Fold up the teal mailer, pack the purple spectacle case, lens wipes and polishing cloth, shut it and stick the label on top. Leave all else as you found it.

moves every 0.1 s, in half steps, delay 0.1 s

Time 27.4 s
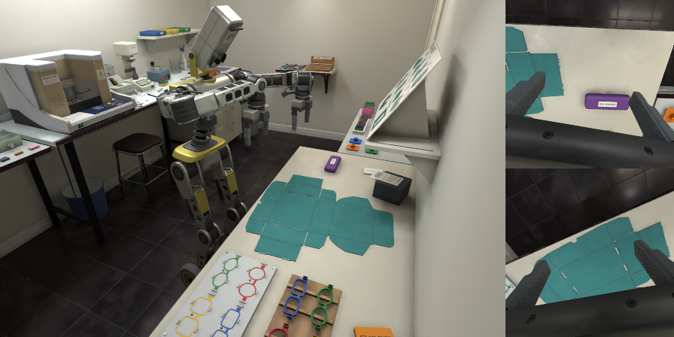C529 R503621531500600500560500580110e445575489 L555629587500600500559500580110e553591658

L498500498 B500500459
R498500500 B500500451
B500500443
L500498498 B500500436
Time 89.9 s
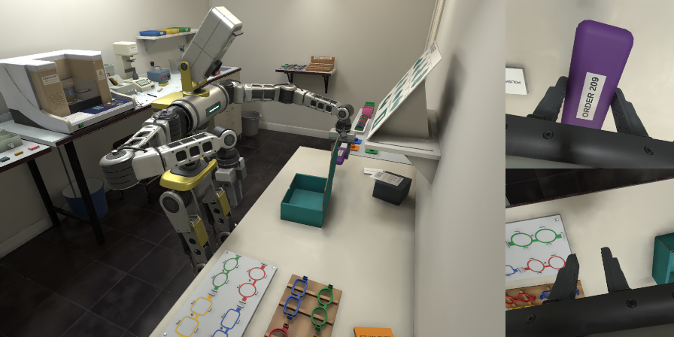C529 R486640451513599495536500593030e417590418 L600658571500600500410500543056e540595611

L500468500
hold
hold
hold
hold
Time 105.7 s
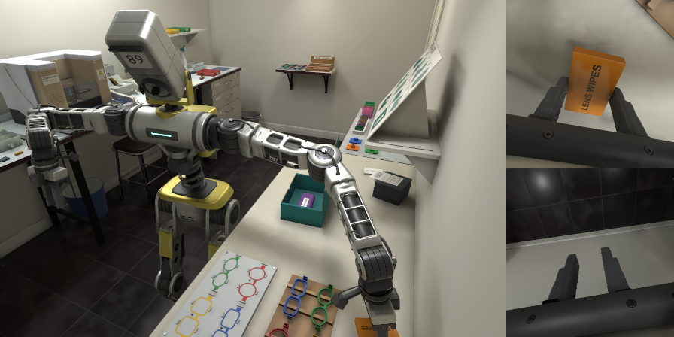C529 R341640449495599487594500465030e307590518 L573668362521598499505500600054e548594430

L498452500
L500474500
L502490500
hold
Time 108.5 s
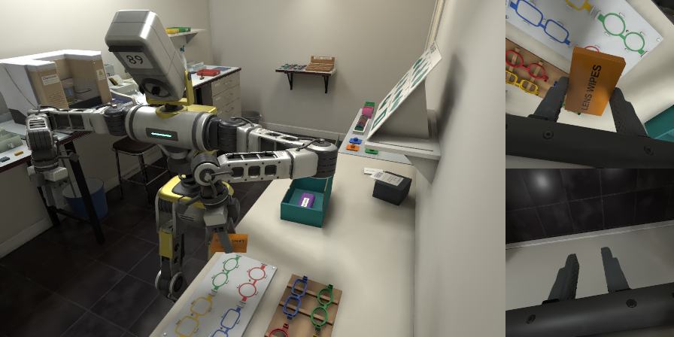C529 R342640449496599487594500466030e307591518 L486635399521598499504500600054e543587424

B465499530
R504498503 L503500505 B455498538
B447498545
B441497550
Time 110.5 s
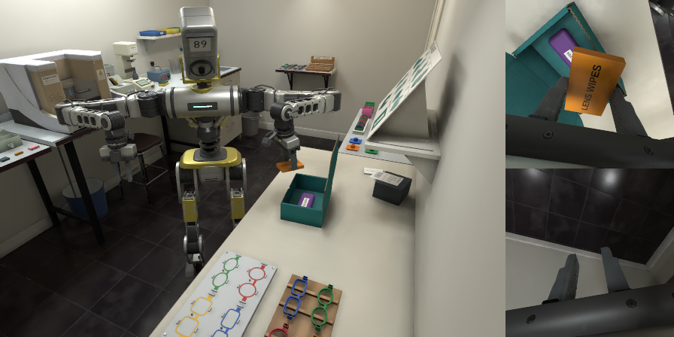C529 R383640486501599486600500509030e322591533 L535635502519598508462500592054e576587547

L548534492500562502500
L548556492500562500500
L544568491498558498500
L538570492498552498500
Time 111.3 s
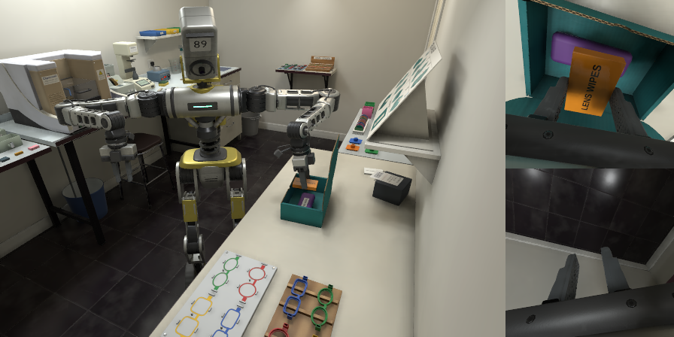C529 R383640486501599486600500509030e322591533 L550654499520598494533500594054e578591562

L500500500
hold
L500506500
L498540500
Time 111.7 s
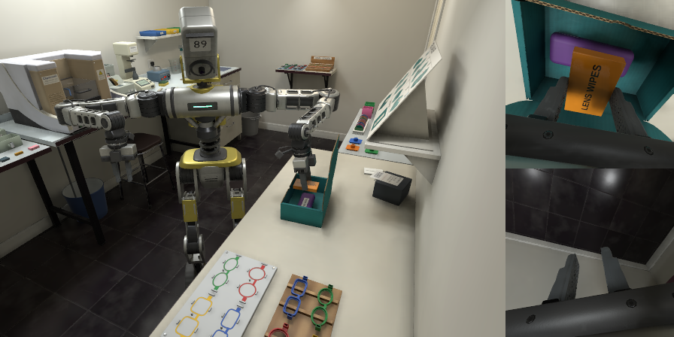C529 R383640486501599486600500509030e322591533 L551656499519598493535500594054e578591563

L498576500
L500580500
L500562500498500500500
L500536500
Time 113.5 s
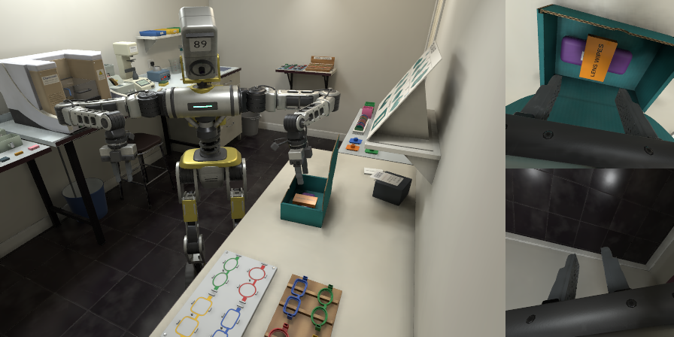C529 R383640486501599486600500509030e322591533 L544642496519598492535500593071e578590557

L450450484
L458478487
L475494492
hold
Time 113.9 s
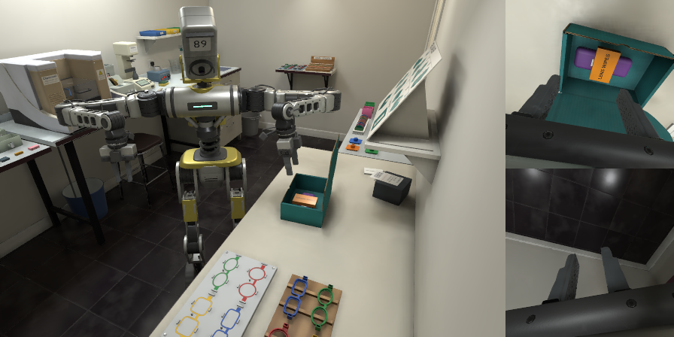C529 R383640486501599486600500509030e322591533 L535635494519598492536500593074e576588549

hold
L500500500
hold
B501500504
B501500513
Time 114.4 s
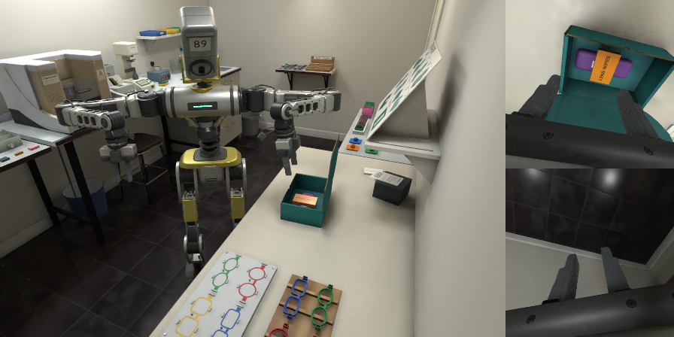C529 R383640486501599486600500509030e322591533 L535635494519598492535500594074e576587548

B502500523
L502500500 B502500532
R502500498 B503500540
B503500548
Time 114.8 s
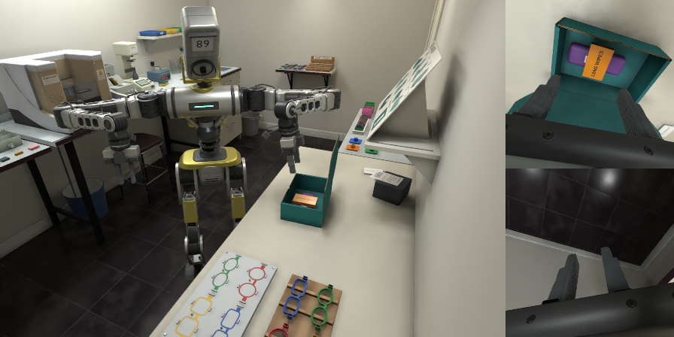C529 R388640482502599487599500515030e325591525 L540634498520598494530500596074e578587555

L502500502 B503500555
B504500562
B504500568
B505501573
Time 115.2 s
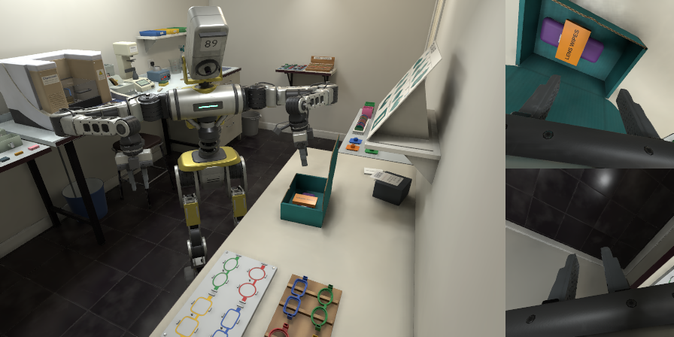C529 R407640470505599487594500533030e339591498 L552634516520598497511500599074e579587582

B505501577
L502502500502498500500 B505500579
R502500500 B505500581
B505500582
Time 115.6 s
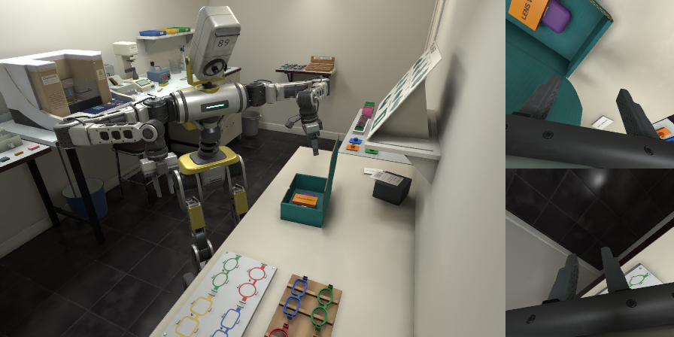C529 R433640462507599489584500554030e360591472 L564635539520598503487500599074e574587610

B505501582
B505501580
B505500578
B505500574
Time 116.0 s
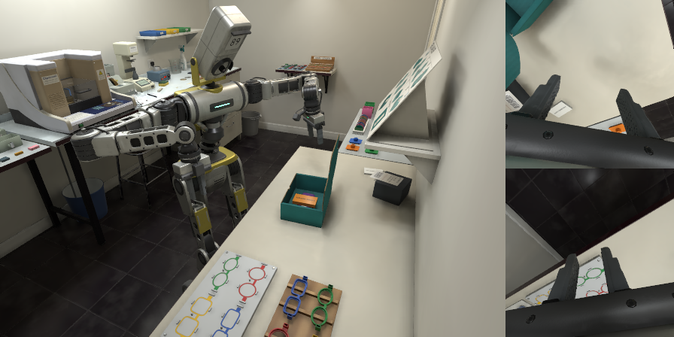C529 R458640460510599491571500571030e381591456 L569635563519598507466500594074e566587631

R498500500 L498498500 B504500569
B504500564
L500500500 B503500558
L500500498 B503500550
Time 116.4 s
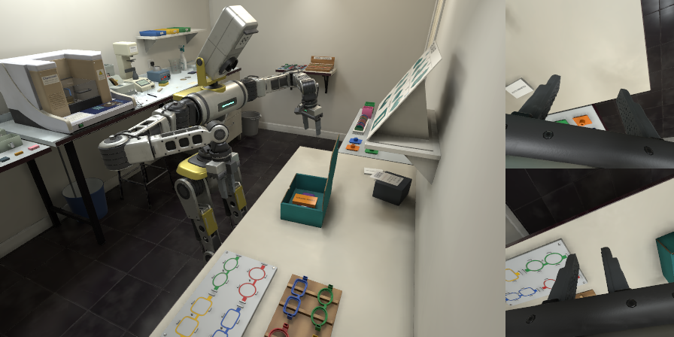C529 R484640463512599493552500585030e413591441 L568635590517598511445500584074e548587656

B503500542
B503500534
B502501526
R498500500 L500500498 B501501516
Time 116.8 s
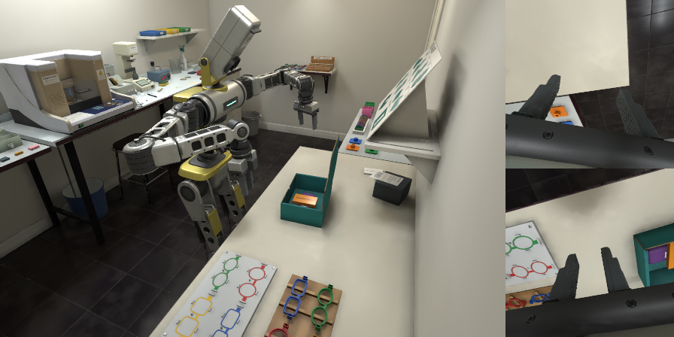C529 R496640466512599494543500590030e425591438 L566635601516598513436500577074e540587664

R496500499 L500500498500502498500 B500500507
hold
L498500498500500500500
L500500500
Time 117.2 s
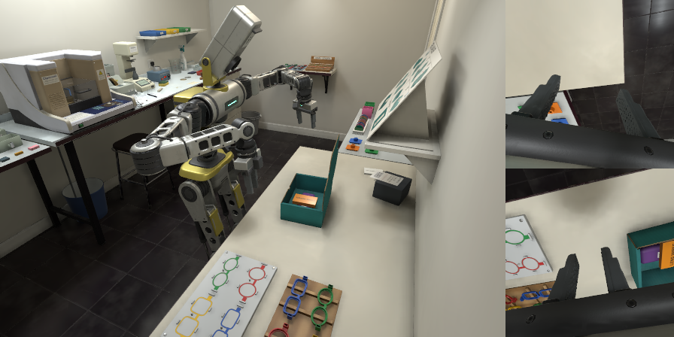C529 R499640468513599495540500592030e428591437 L565635604516598514435500576074e538587666

hold
hold
hold
L551500476499520494500
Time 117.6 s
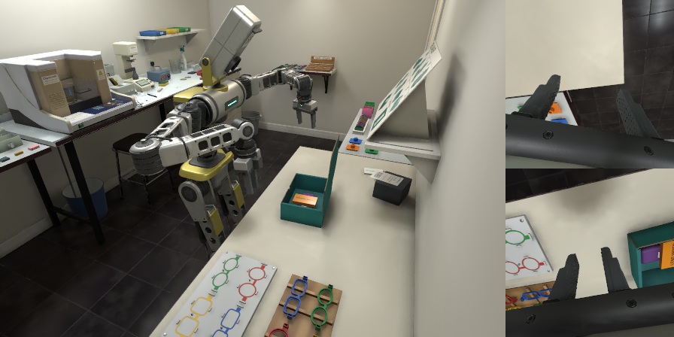C529 R499640468513599495540500592030e428591437 L565635604516598514435500576074e538587666

L599500452496538487500
L619502441497546483500
L621500443497548481500
L621500443499548480500e536500451
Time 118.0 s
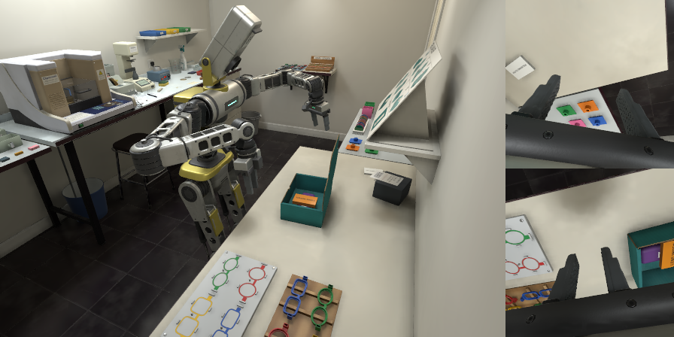C529 R499640468513599495540500592030e429591437 L588635593529596504461507592074e545588658

L619504443501546480500e535496449
L619512441504546478500
L619518443504544476500
L612536446504542476500
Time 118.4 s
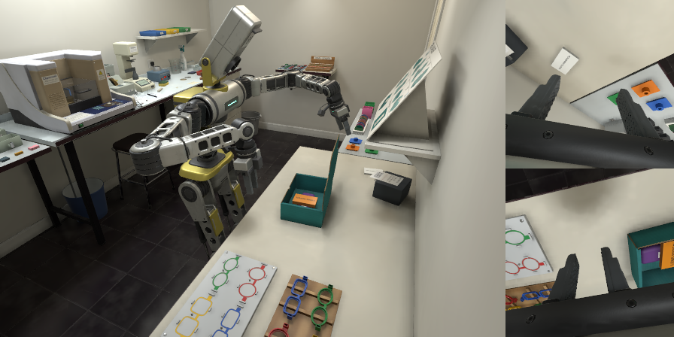C529 R499640468513599495540500592030e429591437 L613637581542590495494509599074e553589646

L604554450506538477500
L595572455506534479500e522532441
L584586459505530481500e518534440
L566598468505524483500
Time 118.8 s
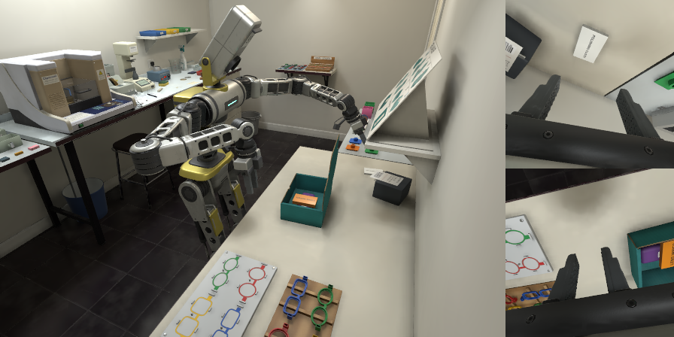C529 R499640468513599495540500592030e429591437 L634651572553584486520504598074e558596633

L549602476504518487500
L527586486
L509566495
L502536500500502498500
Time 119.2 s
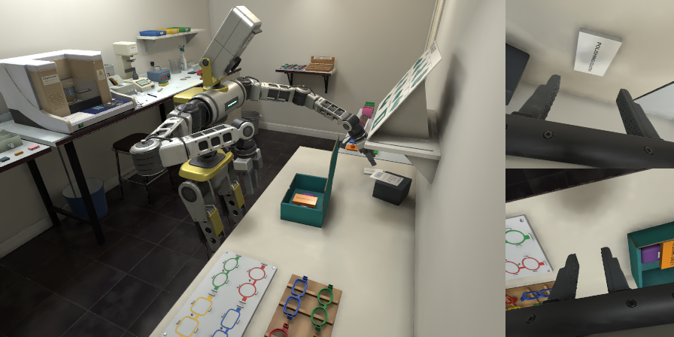C529 R499640468513599495540500592030e429592437 L641669568556581483528500596074e559605624

hold
hold
hold
L505520497500500500496
L513540494500500500493
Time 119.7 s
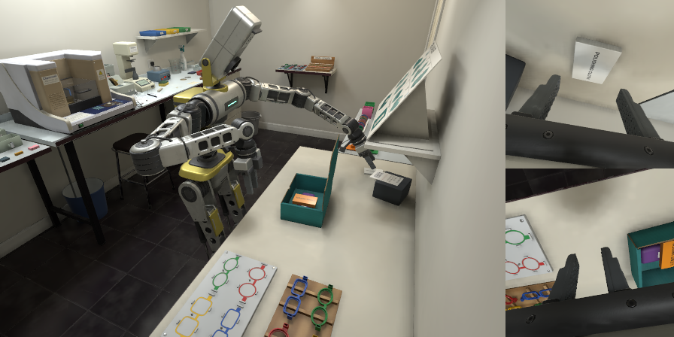C529 R499640468513599495540500592030e429592437 L641671568557581483529500596074e558607623

L515544492
L513534494500500500495
L507520497
L502510500
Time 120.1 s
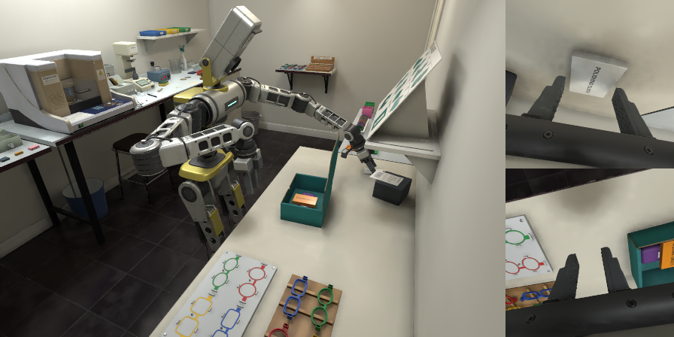C529 R499640468512599495540500592030e429592437 L644679567556581483529500596062e558611618

hold
hold
L500500500500500500489
hold
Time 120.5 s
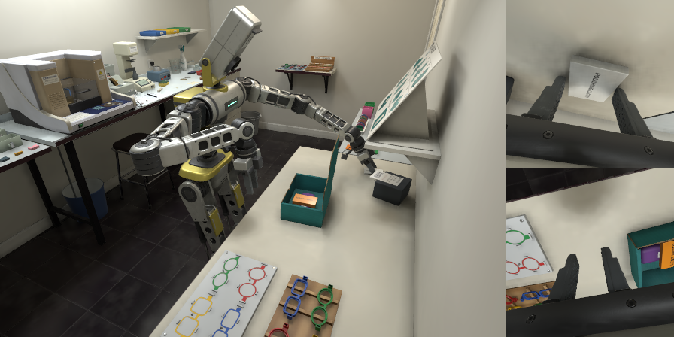C529 R499640468513599495540500592030e429592437 L644680567556581483529500596062e558612617

L500494500
L491464503
L483432505500500500497e507456546
L483422505500500500497
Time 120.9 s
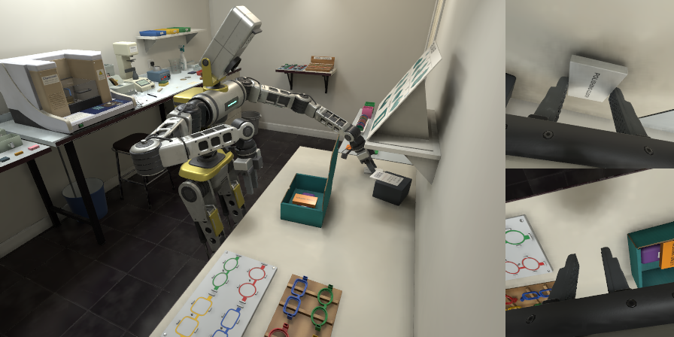C529 R499640468512599495540500592030e429592437 L643675567556581483529500596054e559607622

L489428502500500500497
L496440501
L500452502
L500474500
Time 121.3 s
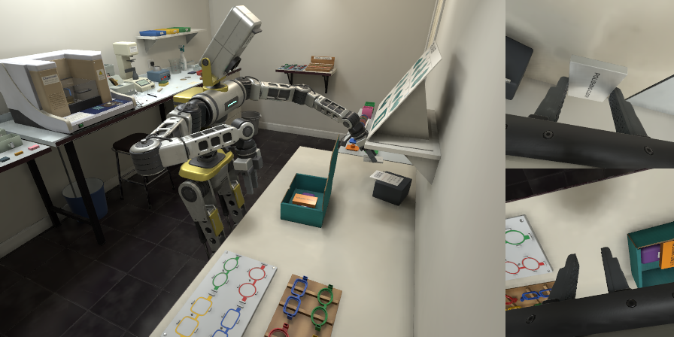C529 R499640468513599495540500592030e429592437 L641662568557581483529500596054e559602626

hold
L500500500
hold
L490498498502502502500
L447494491505518505500
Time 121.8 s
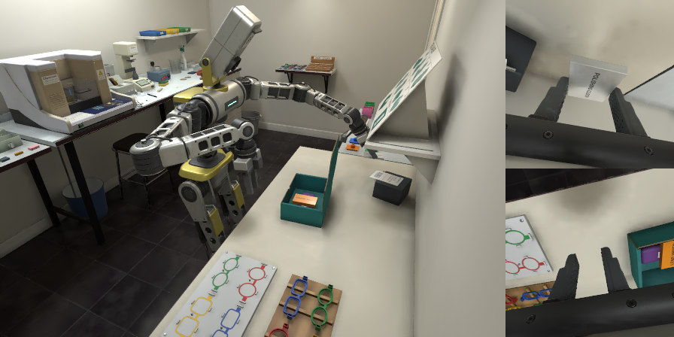C529 R499640468513599495540500592030e429592437 L640658568556581483529500596054e559600627

L399488485509536510500e486480561
L373486485510544512500e483476564
L367488482510544512500e483482554
L367492480510546512500e482486548
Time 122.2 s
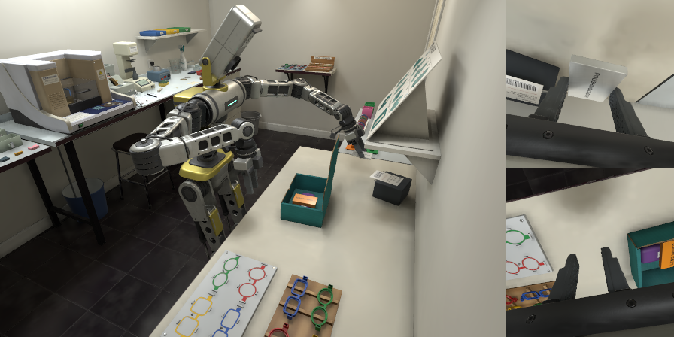C529 R499640468513599495540500592030e429591437 L623656566547585476549497587054e557597637

L369494482508546512500e483488540
L367496482505548509500e484490534
L367500480503548509500
L372502467503550509500
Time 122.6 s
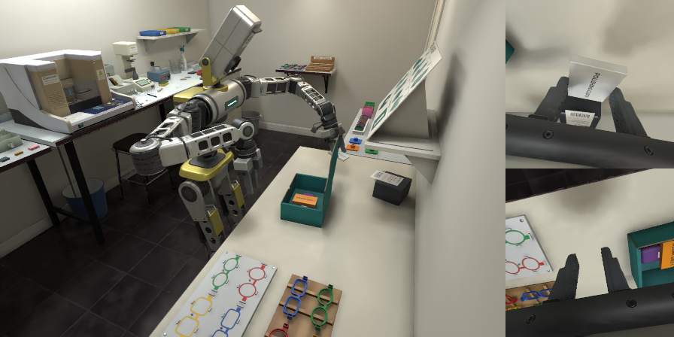C529 R499640468512599495540500592030e429592437 L591655561530589467578497562054e552594648

L379502447501552508500
L400502420497552506500
L422500398493550505500
L436500384491548505500e533506412
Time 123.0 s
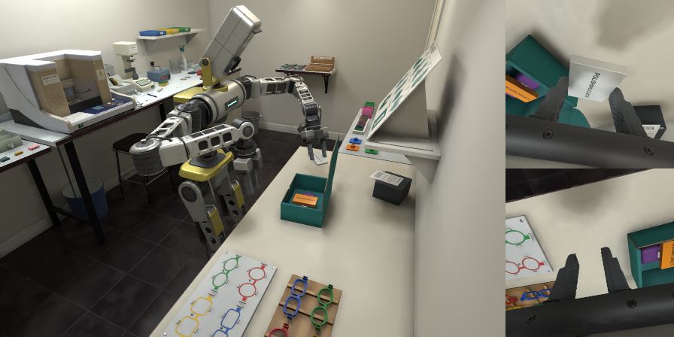C529 R499640468513599495540500592030e429592437 L568655548512590458596501529054e556596640

L445500379491548503500
L447500380490546500500
L447500382486544500500
L450500386484542499500
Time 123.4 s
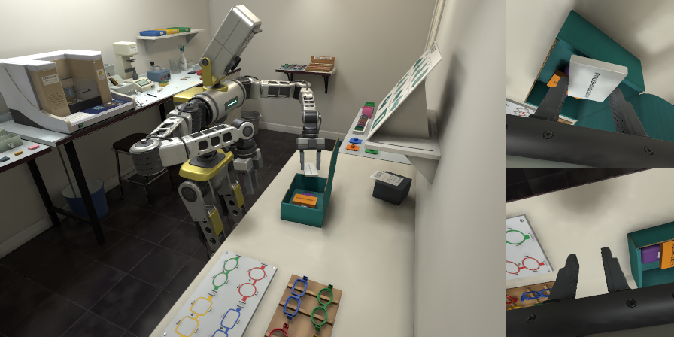C529 R499640468513599495540500592030e429591437 L555655522494587451600503494054e560599618

L453500393484540499500
L462500413486532498500e493518422
L472498439490522498500e493508446
L487498469494512499500
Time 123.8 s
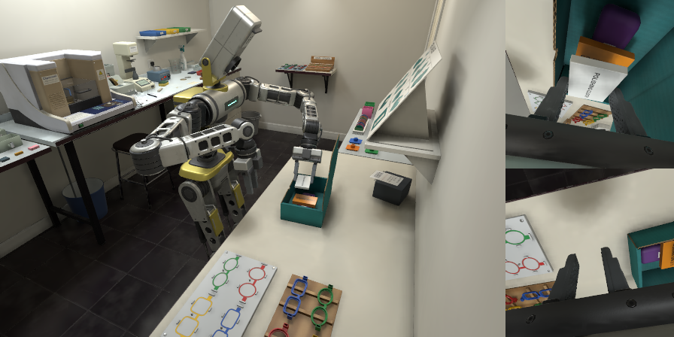C529 R499640468512599495540500592030e429591437 L547655502482582446595501470054e560603604

hold
L502500500
L500500500
L502506498
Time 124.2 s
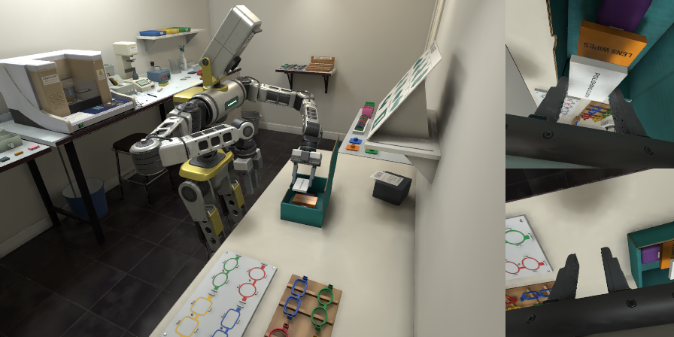C529 R499640468513599495540500592030e429591437 L545655498479581445593500464054e559604601

L515532494
L528558490
L522562491
L511552498
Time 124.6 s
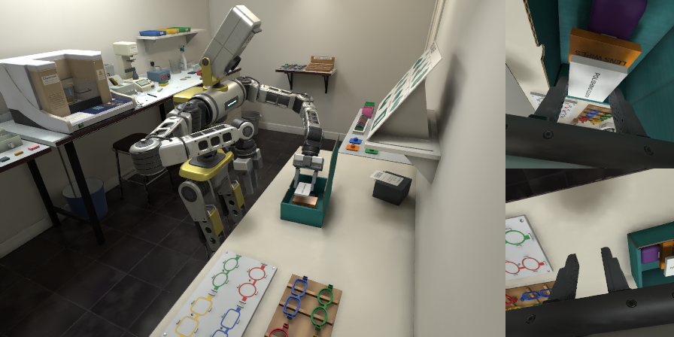C529 R499640468512599495540500592030e429591437 L549663497479581445593500464054e557609598

L502532500
L500514500500498500513
L500504500
hold
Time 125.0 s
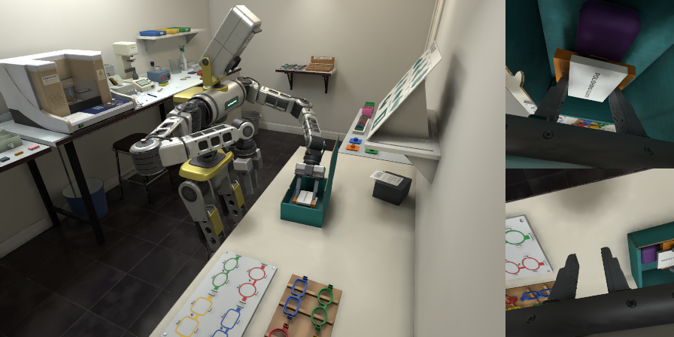C529 R499640468513599495540500592030e429591437 L549669497479581445594500465067e556612598

hold
hold
hold
R530478481518524499503 L498470502
R561456463537548498506 L493442503e511464506
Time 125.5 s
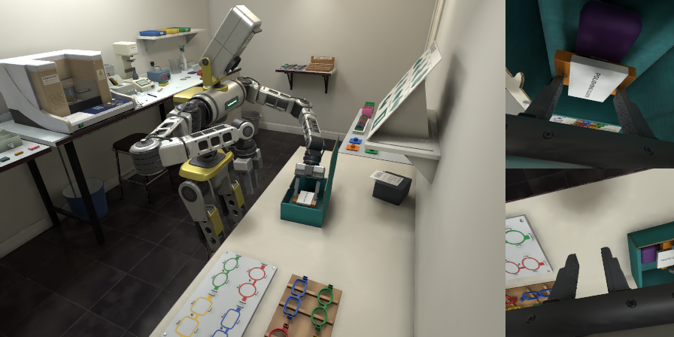C529 R499639467512599496541499591030e429591437 L549669497479581445594500465067e556612598

R574452456545558499500 L483432505
R575460454544558501504 L475436514500502500490
R573472453544558503500 L483424540
R572482455543558507503 L497408564500500500489
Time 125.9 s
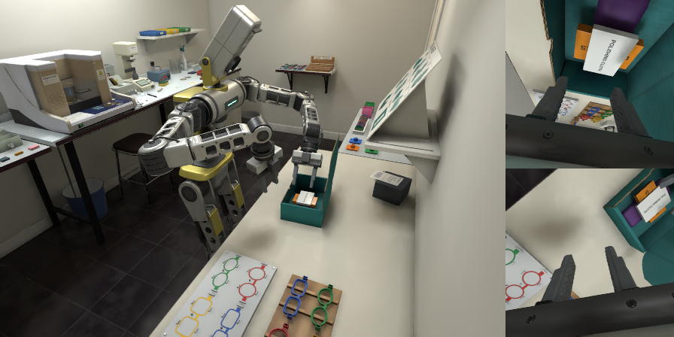C529 R517629456517595526578472555040e438591436 L545651501479581445594500465057e560602604

R576492460545556511500 L505402580e511448581
R577498466546554514505 L507402582500500500488e505446582
R579500479546552518500 L511404579500500502500e497458577
R582500493547550522500 L522408577495502503490e491470578
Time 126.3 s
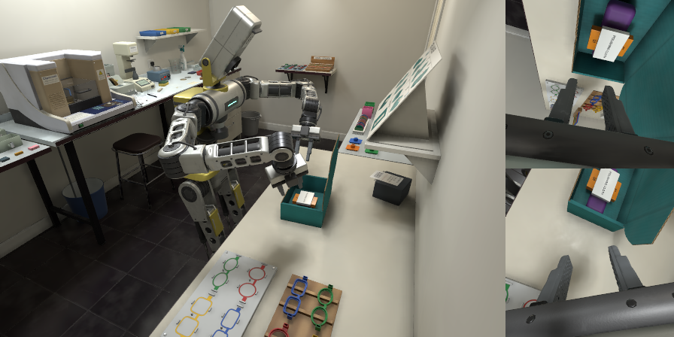C529 R533628449522584549595470509048e452594437 L547631518480581444594500466034e561592621

R585502502549548524500 L552422565485502508500e487488581
R582504506546544528500 L585442553474502510493
R572500506540536525500 L607466540467500513500
R556498505531528519500 L614490533465500514500
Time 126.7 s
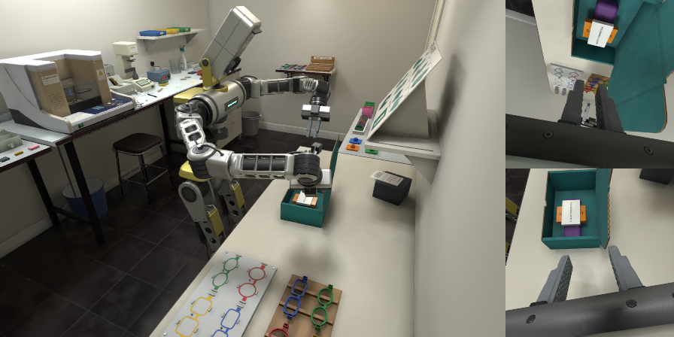C529 R549628450525570567596490475048e466597440 L560618529476571434594499465017e558592633

R530502501516516511500 L611520529465500514500
L603546525465500513500
R500500500500500500500 L593562524468500511500
R500500500 L585566522472500510500
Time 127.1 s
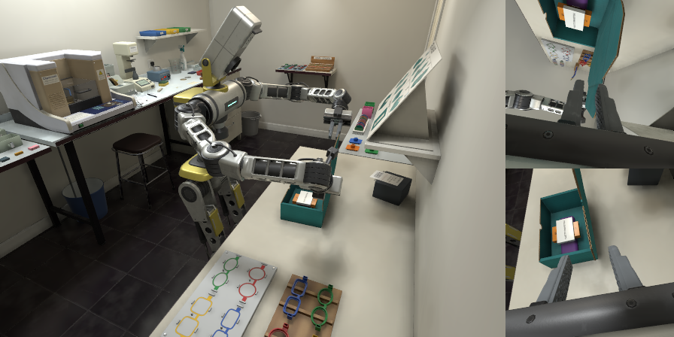C529 R554628451527564572594500465048e475597444 L585625536468547417593500464017e555607636

L568556515479500507500e500536464
L549540510485498506500
L525520506491498503500
hold
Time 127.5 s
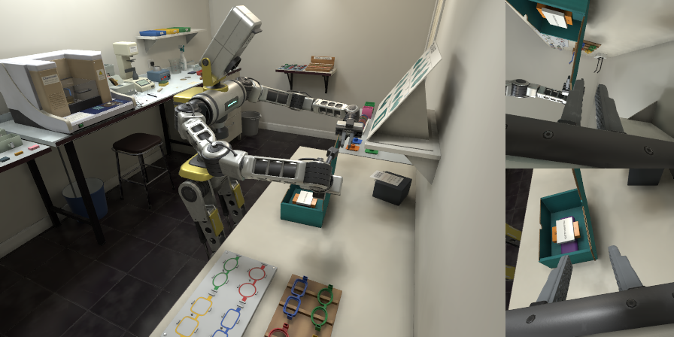C529 R555628451527564572594500465048e476597444 L596634539467534412594500465017e555613629

hold
hold
R513510533500500500494 L497504491
R525520567500500500487 L493506483
R533522584 L489508480
